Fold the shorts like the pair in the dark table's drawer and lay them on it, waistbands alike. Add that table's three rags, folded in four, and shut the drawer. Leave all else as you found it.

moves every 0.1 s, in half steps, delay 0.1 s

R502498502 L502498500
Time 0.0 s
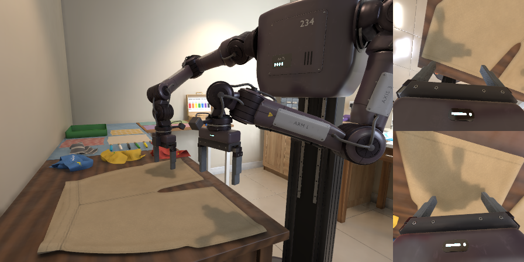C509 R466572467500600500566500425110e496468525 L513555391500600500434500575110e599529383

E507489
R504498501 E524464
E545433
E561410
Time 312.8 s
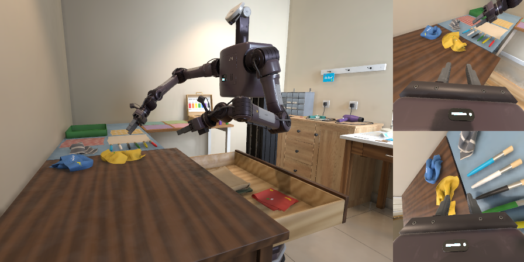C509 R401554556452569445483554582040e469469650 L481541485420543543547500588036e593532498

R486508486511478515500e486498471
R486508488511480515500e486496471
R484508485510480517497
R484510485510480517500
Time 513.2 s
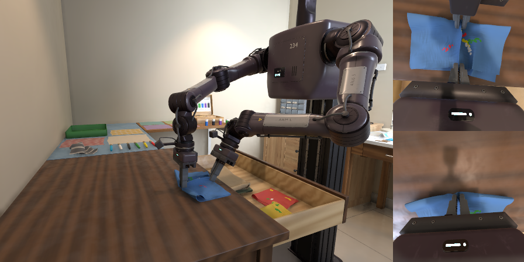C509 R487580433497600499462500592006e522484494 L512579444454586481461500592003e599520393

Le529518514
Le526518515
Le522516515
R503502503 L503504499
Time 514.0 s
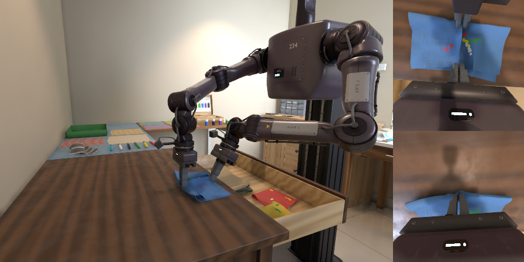C509 R487579433498600499460500592004e522484494 L512578443454587481461500592003e607525396

R503476503501498498500 L501480503
R503474503501498498500 L501478503500498500500
R503474503501498498500 L502476501
R501470503 L502472501501498498500
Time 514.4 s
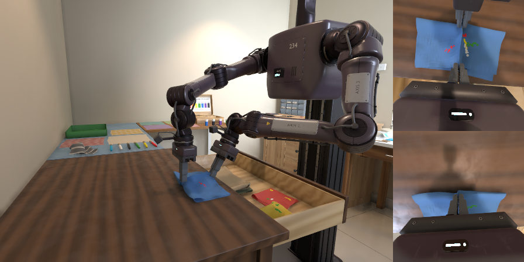C509 R487574433499600500459500591002e521481494 L512573444455587480460500591003e607526398

R501466503 L502468501
R503464503 L499464502501500498500
R501462503 L499462502
R499460502 L500460500499500497500
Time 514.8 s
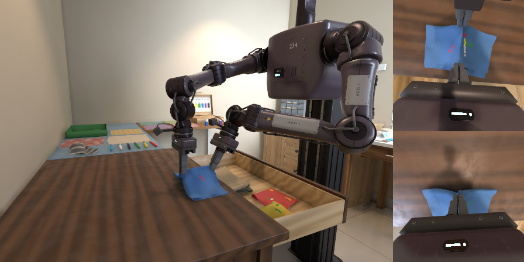C509 R487566433499600500459500591002e518477496 L512566444456588481459500591003e609528402

R501460503 L498460499499500497500
R502460501 L499462502501500498500
R503464503 L500466500501498498500
R501464503e496474498 L500464500501498498500
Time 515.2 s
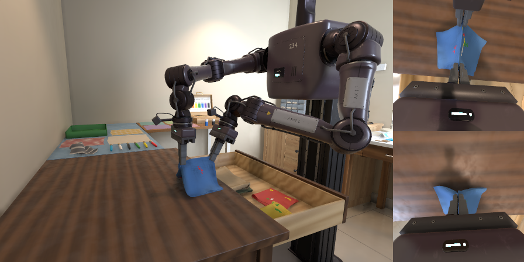C509 R487558432499600500459500591002e517474498 L512557443458589481459500591003e609530407

R501466503e496466494 L499466502501500498500
R502466501e498466490 L502468501499500497500
R502466501e499468493 L502468501501500498500
R501468503 L502470501501500498500
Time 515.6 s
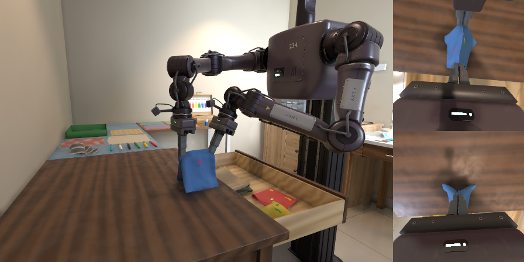C509 R486550432500600500459500591002e515466498 L511550443459589482459500591003e608531412

R501472503 L502472501501500498500
R503478503e500486494 L499476502501500498500
R504484502e501484492 L500484500
R502492501 L502492501
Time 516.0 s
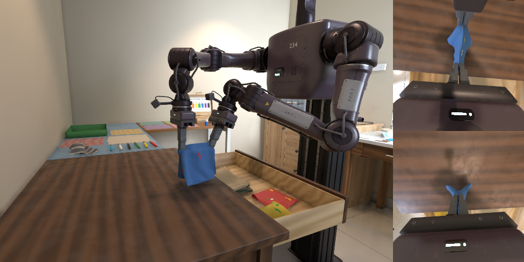C509 R486545432500600500459500591002e515462499 L511545443460590482459500591003e607531415

hold
hold
hold
R503498503
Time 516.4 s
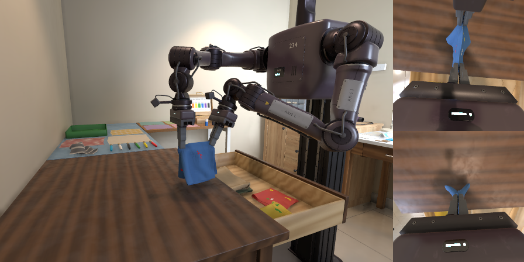C509 R486545432500600500459500591002e515462498 L511545443460590482459500591003e607531416

hold
hold
hold
hold
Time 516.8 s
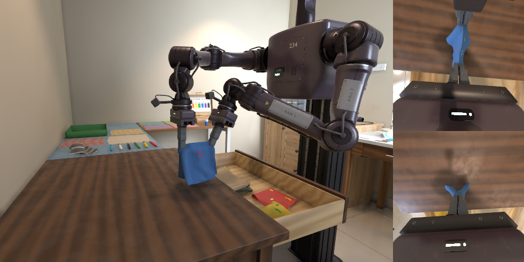C509 R486545432500600500459500591002e515462499 L511545443460590482459500591003e607531416

hold
hold
hold
hold
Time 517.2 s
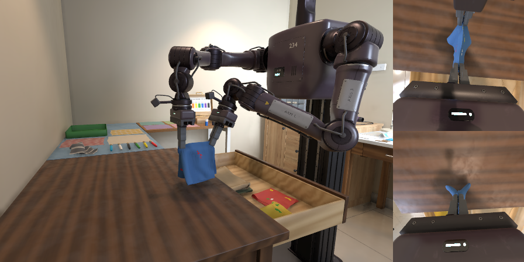C509 R486545432500600500459500591002e515462499 L511545443460590482459500591003e607531416

hold
hold
hold
hold
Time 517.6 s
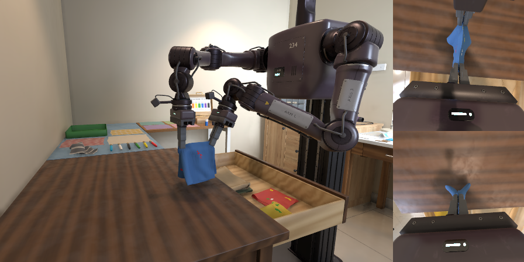C509 R486545432500600500459500591002e515462499 L511545443460590482459500591003e607531416

hold
hold
hold
hold
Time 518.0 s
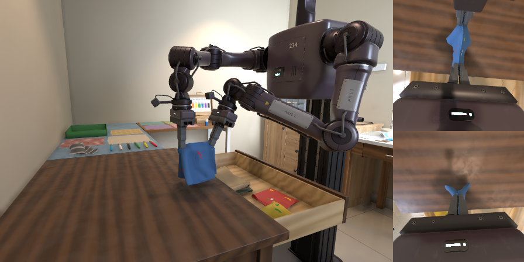C509 R486545432500600500459500591002e515462499 L511545443460590482459500591003e607531416

hold
hold
hold
hold
hold
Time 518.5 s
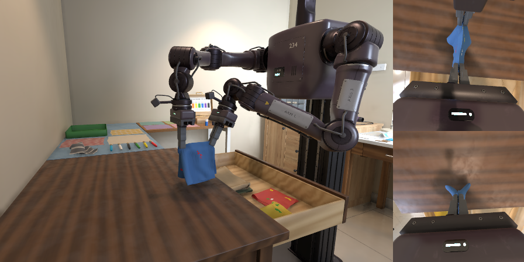C509 R486545432500600500459500591002e515462499 L511545443460590482459500591003e607531416

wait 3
Le493500491
Le489496478
L500498500e488492476
Le488490478
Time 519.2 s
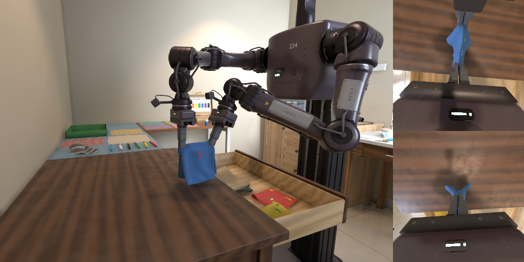C509 R486545432500600500459500591002e515462499 L511545443460590482459500591003e606530412

Le487490479
Le484490480
Le482488482
Le481488483
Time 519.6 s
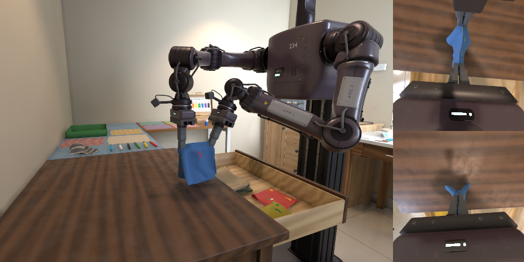C509 R486545432500600500459500591002e515462499 L511545443460590482459500591003e603528406

Le479488487
R501498503498504499500 L503500499498504499500
R502496505498510499500e498494506 L503498497496508500500
R501496509496516500500 L505498493496514500500e514508502
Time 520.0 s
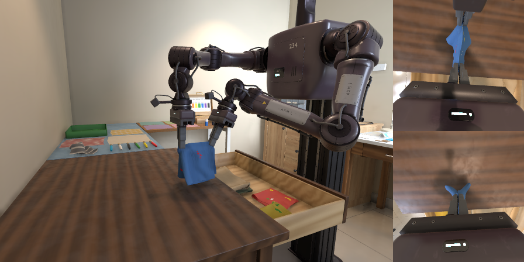C509 R486545433500600499462501593002e514461500 L511545443460590482462501593003e600528404

R500494511493520501500 L506498490496520500500e527500507
R501492513493524501500e489490528 L506500490493524501500
R502498516493526501500e488490530 L507504488491526501500
R499496513491526501500e487486531 L504500486491528501500
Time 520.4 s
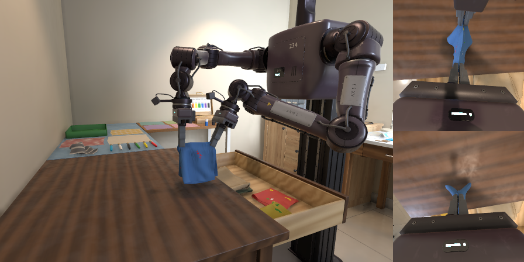C509 R486544435498600494479505598002e511458507 L512545440457589486479506598003e607528404

R501496513492526499500e490488528 L504500486493528501500
R501496513492528499500e490492530 L505500489493526501500
R501496513491528501500e492498529 L505500489491526501500
R503498514491528501500e491502533 L503498488489528500500
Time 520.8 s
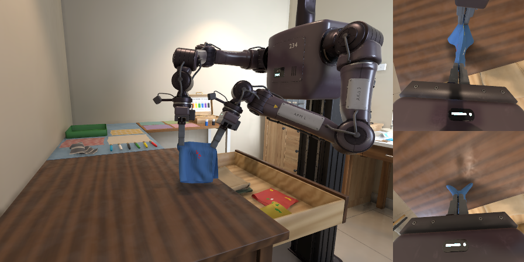C509 R485544438496599487503513599002e509456515 L513546436453588490503513599003e614531409

R503498514491526501500 L503498488490528498500
R503498514491526501500 L500498489491526496500
R505500515491528501500 L500500489491526496500
R505500515491528501500 L499500487490526498500
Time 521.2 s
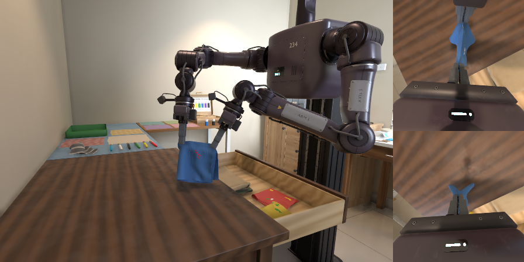C509 R486544441493598482521519596002e507458523 L513546434454588493522519596003e618532415

R507498514492526499500 L499498487490526498500
R507498514492526499500 L498496488490526498500
R507500514491526501500 L498498488491526496500
R509500515491526501500 L496498490491526496500
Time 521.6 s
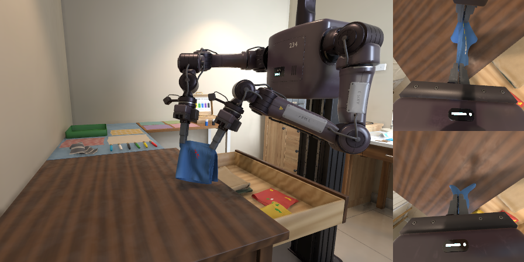C509 R487544444488597477542526587002e506461530 L512545430455589497543525587003e619534422

R510498513491528501500 L496498490490526498500
R509498510491528501500 L498498490489526500500
R511500511491526501500 L497498492489526500500
R512500512492526503500 L496500494489526500500
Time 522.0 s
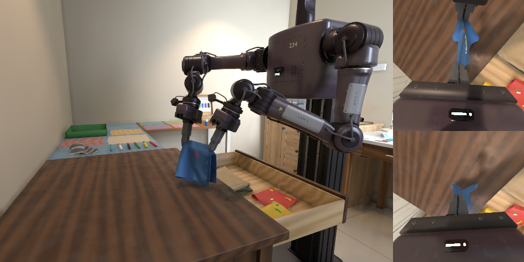C509 R489544447482595474559532574002e506463536 L510545429455589499560532574003e618534427

R512500512492528503500 L496500494491526501500
R515502511492528503500 L497498492491526501500
R516502513492528503500 L496498494490526502500
R517502511492526503500e501504509 L496500494490526502500
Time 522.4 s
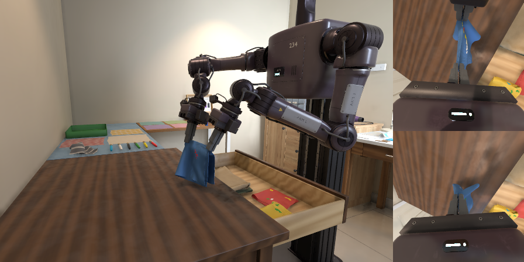C509 R491544449475593472571537560002e507466540 L509545427454589501572536560003e617534433

R519502512492526503500 L496500494490526502500
R519500512495526502500 L495498496491524501500
R518500509495524502500 L497498497491524501500
R517502507495520502500 L500500496493520501500
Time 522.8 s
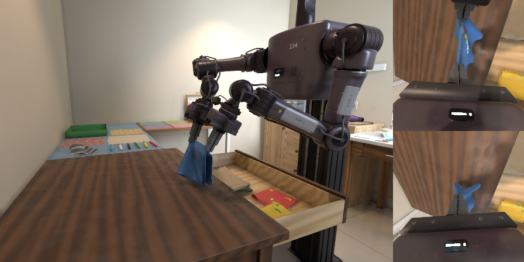C509 R495545451468591473581541543002e507467541 L508546426454589504581540542003e615534437

R513502505495516502500 L499500497495514502500
R509500504 L500498500497508501500
L502498501
R502498501500502500500
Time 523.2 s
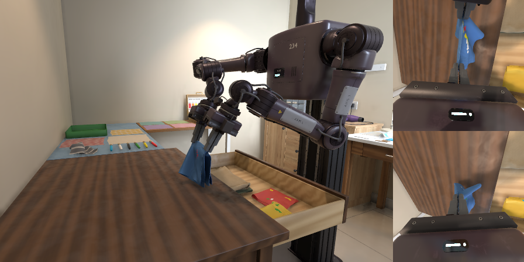C509 R497546452465590474583543536002e507468542 L507546426454588505584542535003e614534439

hold
R503498499500500500500
hold
R502498501
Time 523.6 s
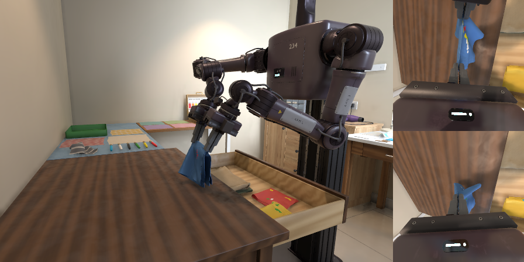C509 R497546452465590474583542535002e507468541 L507546426454588505584542535003e614534439

hold
R501498498 L501500498
hold
L503498499
hold
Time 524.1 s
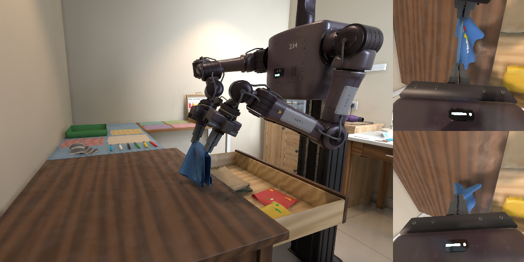C509 R496546452465590474583542535002e507468541 L507546426454588505584542535003e614534439

hold
hold
Le499500491
hold
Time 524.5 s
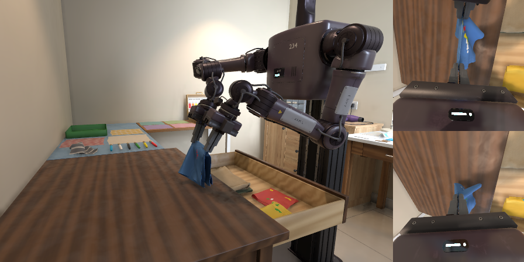C509 R496545452465590474583542535002e507468541 L507546426454588505584542535003e614534439

Le499500487
hold
hold
Le495500487
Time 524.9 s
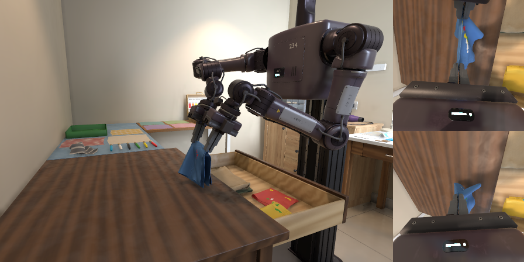C509 R496545452465590474583542535002e507468541 L507546426454588505584542535003e615534437

hold
L503498499498500499500
hold
hold
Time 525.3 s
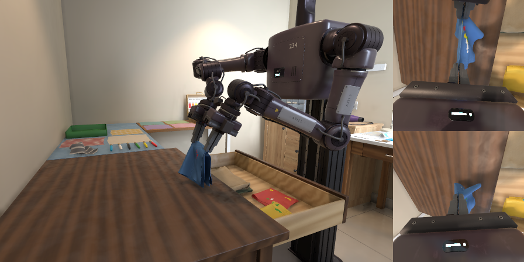C509 R496546452465590474583542535002e507468541 L507546426454589505584542535003e614534435

L502500501
B496500500
B484500501
B469500502
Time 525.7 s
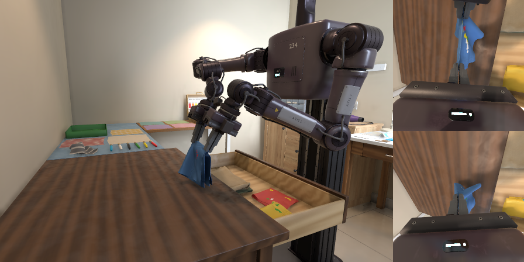C509 R498546452466590474584542535002e509468542 L509546426454589505584541535003e617534436

B456499502
B449499502
B450500502
R498502499 B459500502
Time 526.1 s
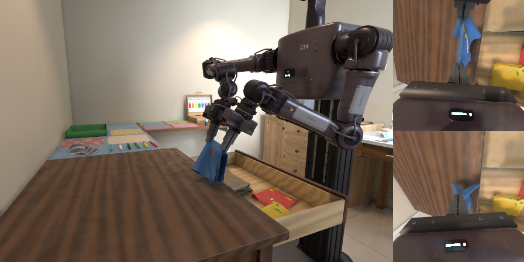C509 R517545460465590473583543536002e528467550 L528545434454588504583542536003e637534444

B473500501
B489500500
hold
hold
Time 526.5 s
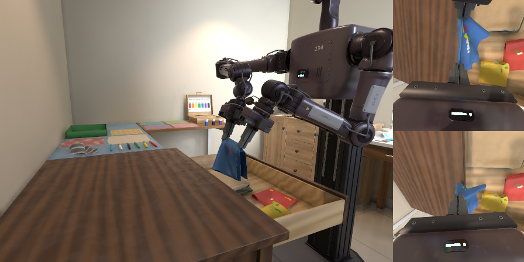C509 R526545463465590473583543536002e535468552 L537546437454588504583542536003e643534447

hold
hold
hold
hold
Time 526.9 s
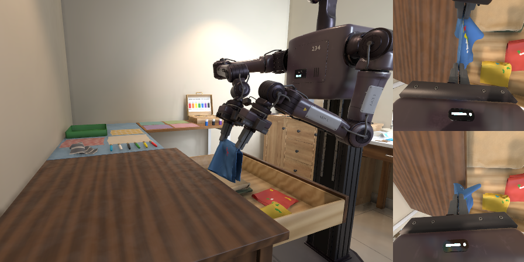C509 R525546463466590473583542536002e535468552 L536546437454589504583542536003e643534447

hold
hold
hold
hold
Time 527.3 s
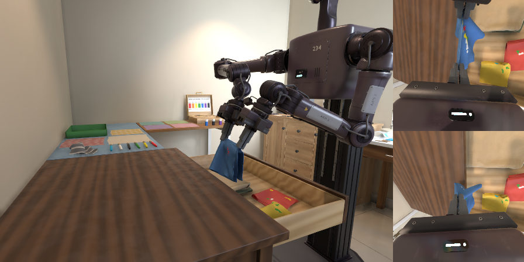C509 R525546463466590473583542536002e535468552 L536546437454589504584542536003e643534447

hold
hold
hold
hold
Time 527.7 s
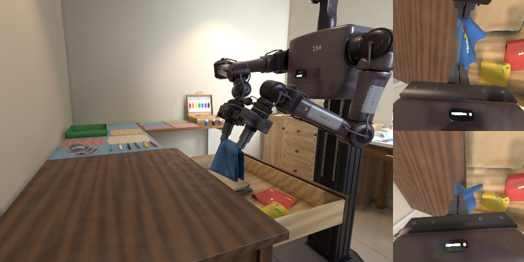C509 R525546463466590473583542536002e535468552 L536546437454589504583542536003e643534447

hold
hold
hold
hold
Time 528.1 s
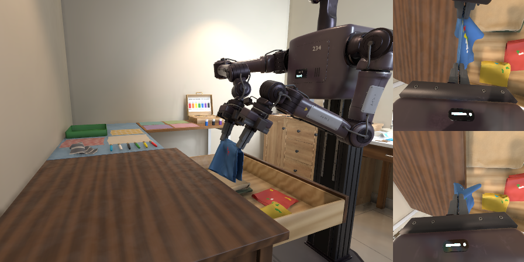C509 R525546463466590473583542536002e535468552 L536546437454589504584542536003e643534447

hold
hold
hold
hold
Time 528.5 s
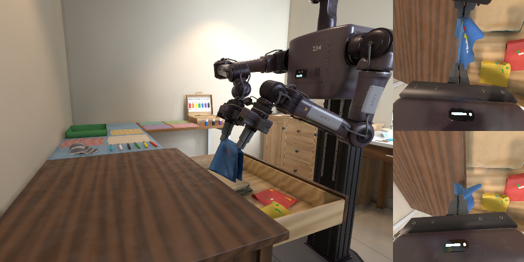C509 R525546463466590473583542536002e535468552 L536546437454589504584542536003e643534447

hold
hold
hold
R509502504 L509502504
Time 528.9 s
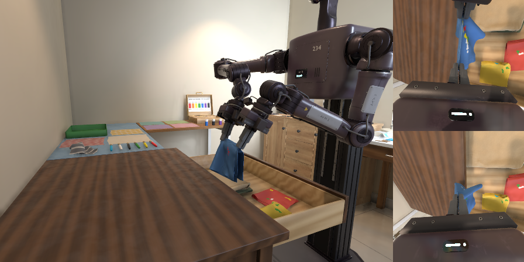C509 R525546463466590473583542536002e535468552 L536546437454589504584542536003e643534447

R516506509 L516506509498500499500
R521512511500502500500 L521512513
R523520512 L522518514496500500500
R521528513 L521526513495500502500
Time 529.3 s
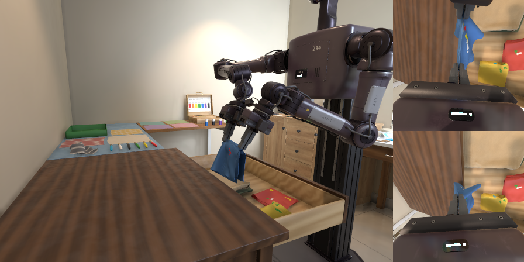C509 R529549465465590474583542535002e535469553 L540549440454589502584542535003e648535444

R516534513499502502500 L515534511495498502500
R511540511498502504500 L509542510495498502500
R505544509498500506500 L506546507493498501500
R498546504496500509500 L499544502492498508500
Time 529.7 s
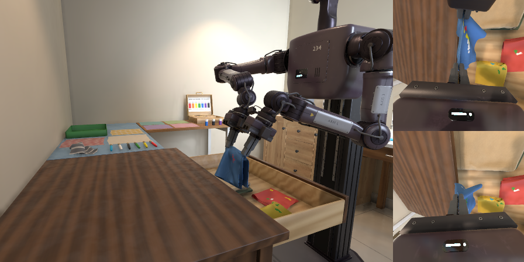C509 R531556467464589473583544534002e536474555 L542556441453588499583545535003e654535439

R489542500495500513500 L492542499491498511500
R484536497494500515500e503510503 L486538498490498513500
R481534494493500517500 L479534493490498513500
R475528492494500515500 L476530490491498511500
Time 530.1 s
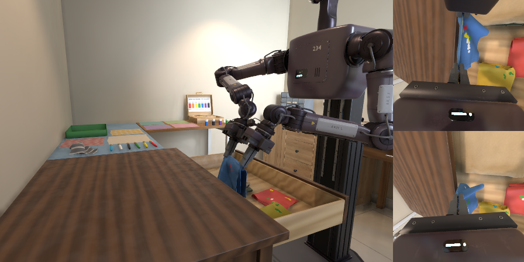C509 R528566467455584470578553533002e537478556 L539566441446584492578553533003e657534434

R475526492495500511500 L474526489493498510500
R473522491496500509500 L473522491496500509500
R476522490497500507500 L476520490494500508500e485502509
R483520493498500506500 L483520493495500507500e489502506
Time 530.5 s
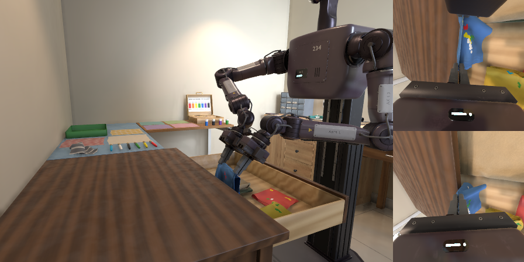C509 R522572465449579467574560531002e537479554 L533572439440579487574560531003e654534433

R493520497498500506500 L493522497
R500520500 L501520498499500502500
R504518502 L504518500
R504514502 L506514501
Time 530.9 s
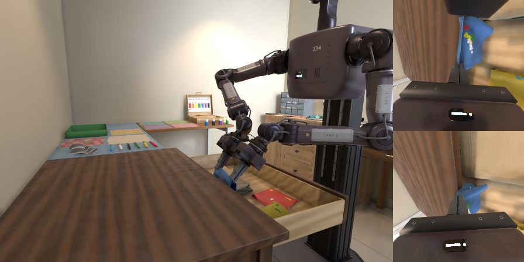C509 R520577464446578467572563530002e538481553 L531577438438578486572563530003e654535434

R504510502 L504510500499498502500
L502506501
hold
hold
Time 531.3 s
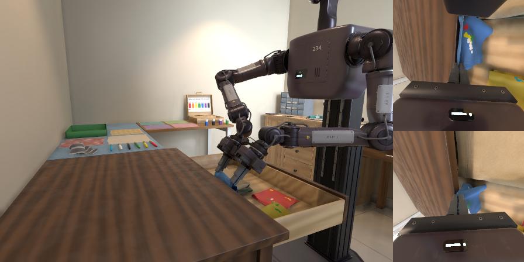C509 R521579465446577466572563530002e538482552 L531579438438577485571563530003e655535434

L503498499
hold
hold
hold
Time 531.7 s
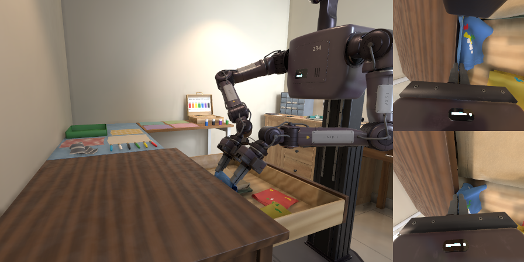C509 R521579464446578466572563530002e538482552 L531579438438577485571563530003e655535434

hold
hold
hold
hold
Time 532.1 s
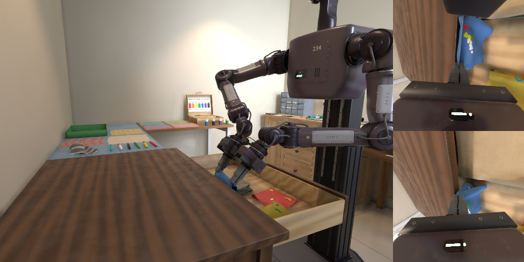C509 R521579464446578466572563530002e538482552 L531579438438577485571563530003e655535434

hold
hold
hold
hold
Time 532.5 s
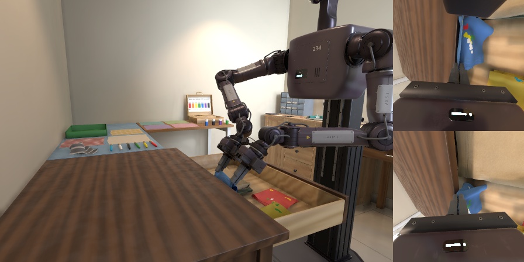C509 R521579464446578466572563530002e538482552 L531579438438577485571563530003e655535434

hold
hold
hold
hold
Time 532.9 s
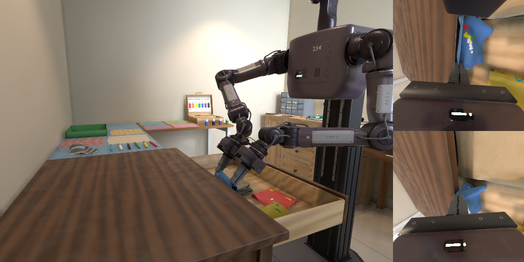C509 R521579464446578466572563530002e538482552 L531579438438577485571563530003e655535434

R508498501500500500500 L508498501501500498500
R516500504501500498500 L516498504
R522500509502500496500 L525500508500500496500
R528502512502500494500e501500503 L530502511501500494500
